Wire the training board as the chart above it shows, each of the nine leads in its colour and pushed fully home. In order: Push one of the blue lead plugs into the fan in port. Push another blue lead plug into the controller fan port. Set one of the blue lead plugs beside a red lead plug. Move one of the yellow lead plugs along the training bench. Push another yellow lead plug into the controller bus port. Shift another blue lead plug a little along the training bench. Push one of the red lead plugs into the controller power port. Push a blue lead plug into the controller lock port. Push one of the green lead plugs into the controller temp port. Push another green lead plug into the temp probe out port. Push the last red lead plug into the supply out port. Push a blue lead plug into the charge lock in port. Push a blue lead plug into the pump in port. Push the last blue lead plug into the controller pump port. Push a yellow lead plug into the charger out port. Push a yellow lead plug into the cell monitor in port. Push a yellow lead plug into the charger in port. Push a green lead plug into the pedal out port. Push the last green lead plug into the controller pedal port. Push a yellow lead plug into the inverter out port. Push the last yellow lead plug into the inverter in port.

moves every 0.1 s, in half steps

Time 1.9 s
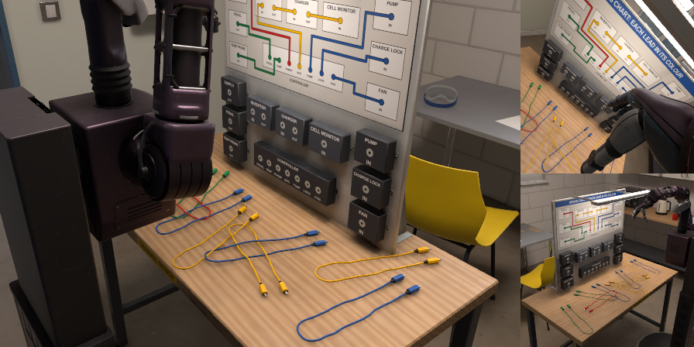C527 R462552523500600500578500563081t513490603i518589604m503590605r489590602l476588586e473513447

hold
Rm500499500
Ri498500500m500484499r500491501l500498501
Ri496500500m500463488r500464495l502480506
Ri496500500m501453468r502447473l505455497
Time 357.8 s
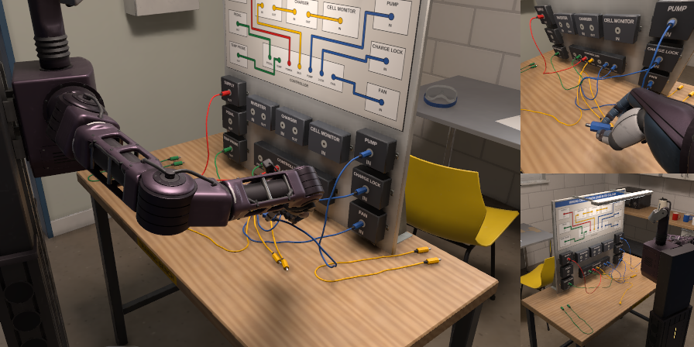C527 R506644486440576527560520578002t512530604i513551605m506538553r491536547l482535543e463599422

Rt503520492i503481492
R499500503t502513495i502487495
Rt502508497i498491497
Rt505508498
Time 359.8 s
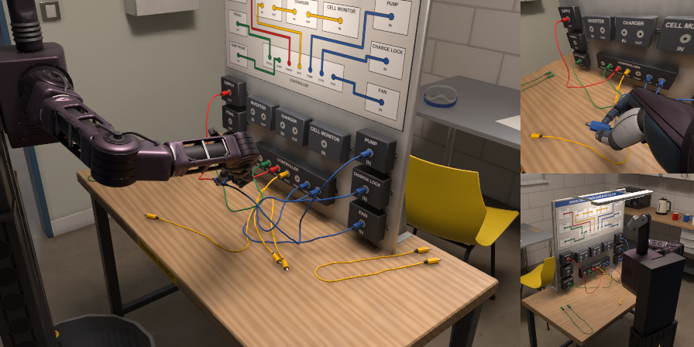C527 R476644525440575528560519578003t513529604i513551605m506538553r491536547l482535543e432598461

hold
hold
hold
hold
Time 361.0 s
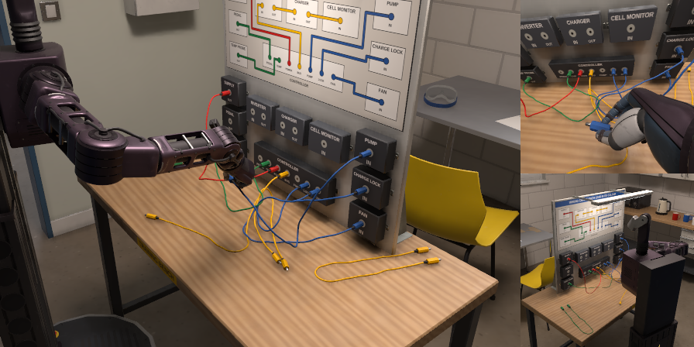C527 R482644529458573554591529531002t512530604i513551605m506538553r491536547l482535543e427595456

R517498514499562509500
R517498514499562509500t501513496i502487496
R517500514501562510500t501510496i501489496
R517500516501562510500
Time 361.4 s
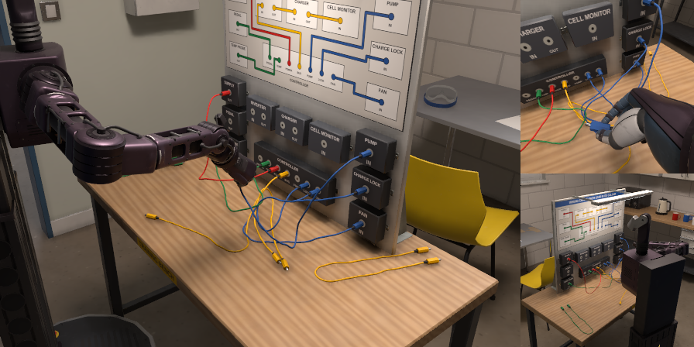C527 R486644532479572566593535492002t512530604i513551605m506538553r491536547l482535543e427595456

R517500516503562510500t501509497i501490497
R517500516502562508500t502511497i502490497
R517500516505562509500t502510497i502491497
R519500519504562507500t502511496i502490496e529512527
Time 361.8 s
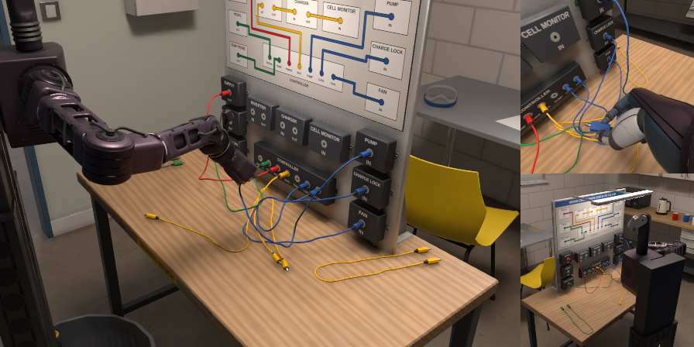C527 R491644535503570572580541456002t512530604i514551605m506538553r491536547l482535543e431597459

R520506525504562505500t501509497i501491497e540516540
R526516536497558499500t502510497i501489497
R534536554488542489500
R543556570477524480500t502513495i502487495
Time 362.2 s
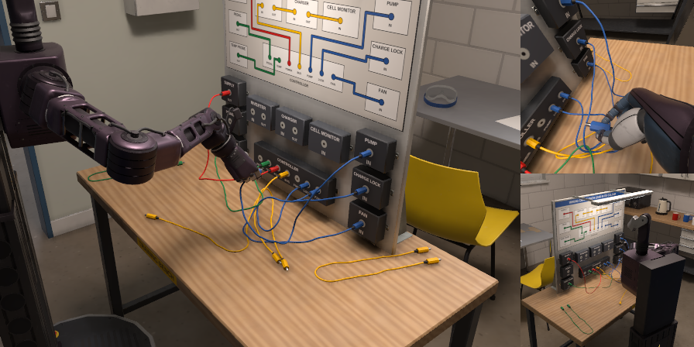C527 R497647541529570565559540430002t512530604i513551605m506538553r491536547l482535543e440602470

R544568581469510474500t502515494i502485494
R545570582464504473500t502518493i503483493
R545568582464502473500t503520492i504481492e538548622
R545562578468500477500t503521491i504479491e527540621
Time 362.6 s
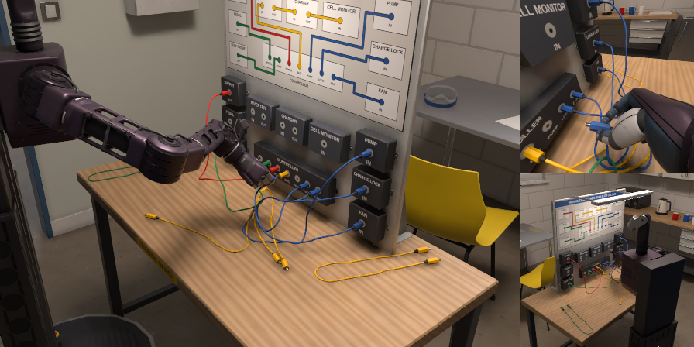C527 R507661556545576547560513421001t512531604i517551605m506538553r491536547l482535543e449613493

R545546564478500484500i500479490e516528600
R540530548489500491500t507520491i497479489
R525512526494500495500t509521491i502479490
hold
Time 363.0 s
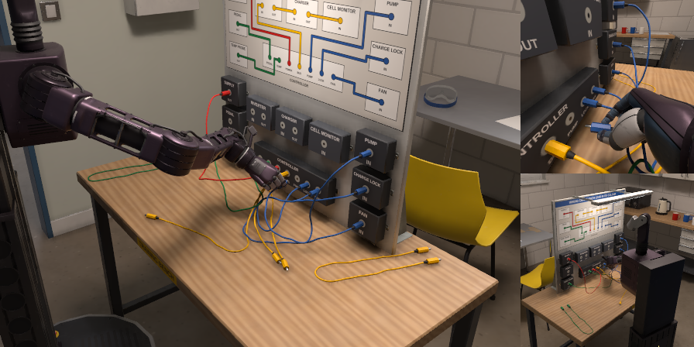C527 R514667566551577540561501420001t510530604i513550605m506538553r491536547l482535543e452617508

R500500500t506520492i503483493
Rt504513496i501490497
Rt503511497i501492498
hold
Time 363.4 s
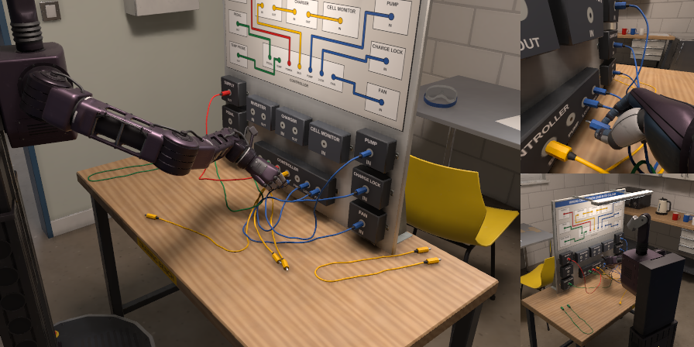C527 R515667566551577539561500421002t514530604i513551605m506538553r491536547l481535543e452617509

Rt501510497
Rt500510496i502489496
hold
hold
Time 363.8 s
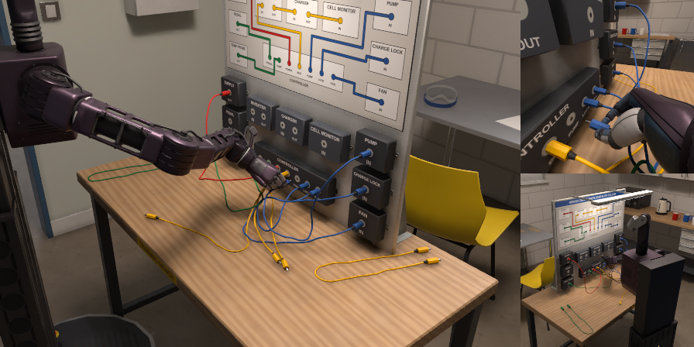C527 R515667566551577539561500421002t514530604i513551605m506538553r491536547l481535543e452617509

hold
hold
hold
hold
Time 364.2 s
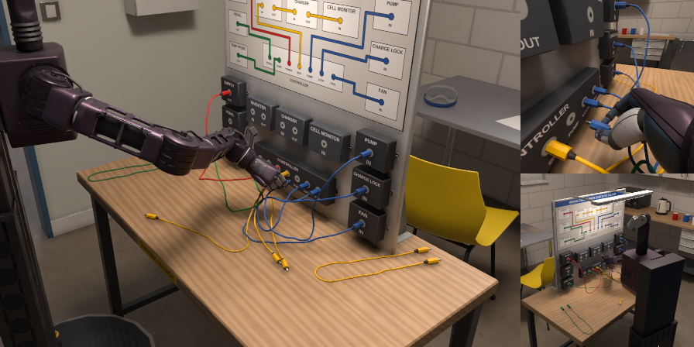C527 R515668566551577539561500421002t514530604i513551605m506538553r491536547l482535543e452617509

hold
hold
hold
R476498512t499510497i501490497e503494501
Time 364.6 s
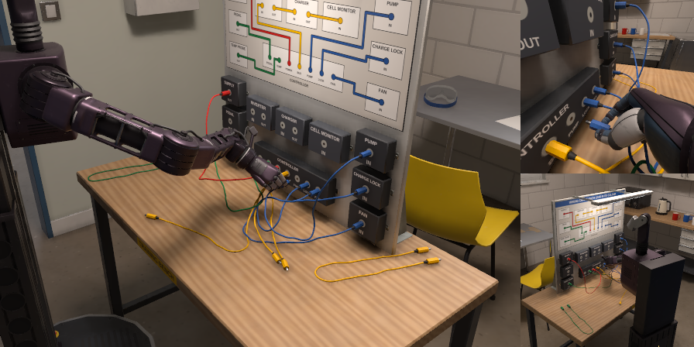C527 R515667566551577539561500421002t514530604i513551605m506538553r491536547l482535543e452617509

R458498519e513466508
R463498516e516462510
Rt501513496i502488496e510474505
Rt502515495i503485495
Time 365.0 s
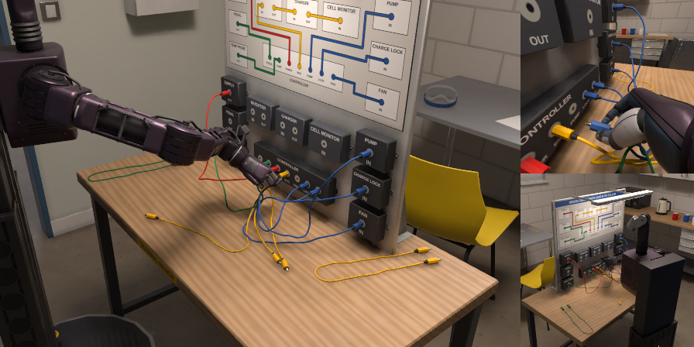C527 R509667568551577539561500421002t512530604i513551605m506538553r491536547l481535543e454612510

Rt502510497i502490497
hold
hold
hold
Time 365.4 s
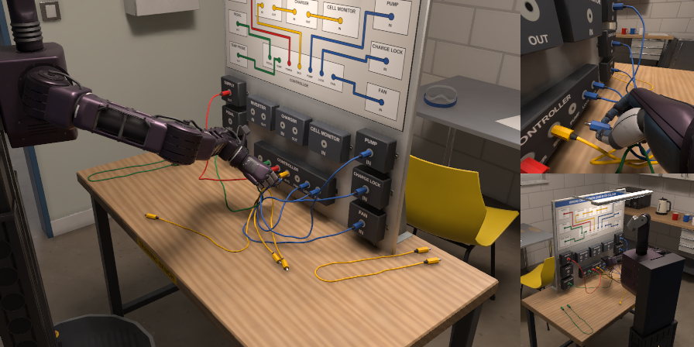C527 R510667568551577539561500421002t512530604i514552605m506538553r491536547l481535543e454612510

hold
R525500505497508503500
R549500508495516506500
R550500512494520508500
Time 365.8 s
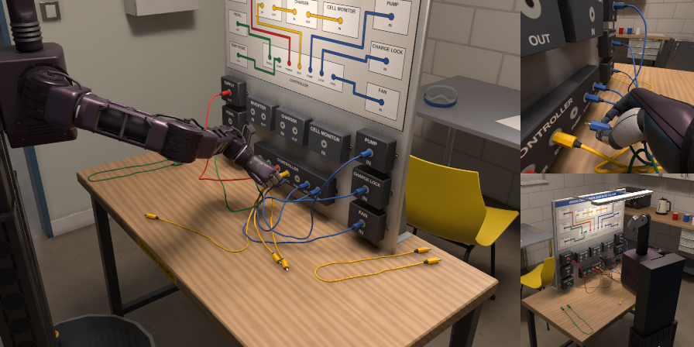C527 R514668569551578535557500418002t512530604i514552605m506538553r491536547l481535543e454612515

R535498512494520508500t502512495i502487495
R520496511495514506500t502515494i502485494
R511496509t502512496i501487496
R506498506t502510497i501490497
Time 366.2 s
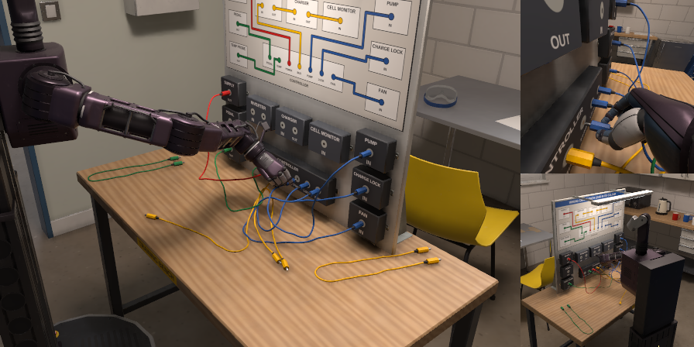C527 R520668571551581528549500413002t512530604i514551605m506538553r491536547l481535543e454612523

R506498506i501490497
R502496508
R502494506
R502494506t503511496i502489496
